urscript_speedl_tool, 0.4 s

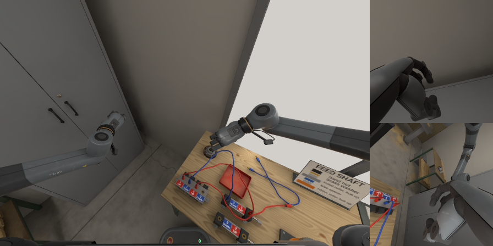R 140 460 315, -31 90 30, -86 -13 -49, 14, tips 17 25 108, 26 68 109, 6 44 75, -13 40 67. L -380 452 465, -69 39 61, -59 19 -78, 14, tips 18 -25 108, 26 -68 109, 6 -44 75, -13 -40 67. Base. Camera 811, 0 72 70, 100 0 0

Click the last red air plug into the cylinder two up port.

speedl(in_tool([0.059, -0.049, -0.028, -0.01, 0.10, -0.08]), a=5) # right
rq_move(217) # right
set_thumb([0.000, 0.000, 0.000]) # right
set_index([0.000, 0.000, 0.000]) # right
set_middle([0.000, 0.000, 0.000]) # right
set_ring([0.000, 0.000, 0.000]) # right
speedl(in_tool([0.000, 0.000, 0.000, 0.00, 0.00, 0.00]), a=5) # left
rq_move(217) # left
set_thumb([0.000, 0.000, 0.000]) # left
set_index([0.000, 0.000, 0.000]) # left
set_middle([0.000, 0.000, 0.000]) # left
set_ring([0.000, 0.000, 0.000]) # left
set_base([0.000, 0.000, 0.002])
